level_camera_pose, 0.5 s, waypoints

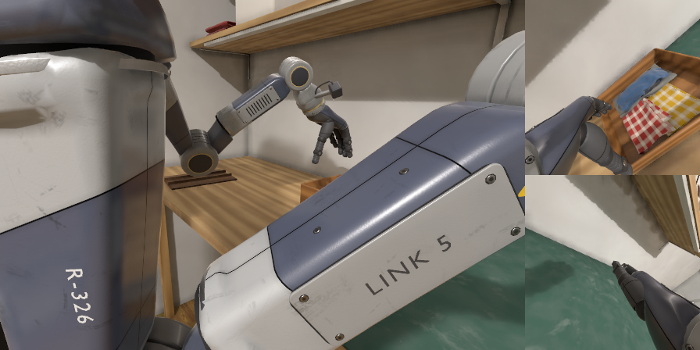R 327 146 171, 38 92 5, 92 -38 11, 28, tips 55 104 74, 27 144 97, 4 150 106, -17 145 98, -40 123 85. L 187 149 731, 4 100 2, -85 4 -52, 96, tips 15 12 123, 21 -106 124, 4 -107 125, -13 -107 122, -28 -101 104. Base. Camera 1070, 0 27 96, 100 -1 0
R582537293538592505592462511028t500500500i500500500m500500500r500500500l500500500 L547537433504600502415504448096t500500500i500500500m500500500r500500500l500500500 B500500500

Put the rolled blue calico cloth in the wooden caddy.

Rt501500500m500503496 L527535438513599508418515445096l499497498
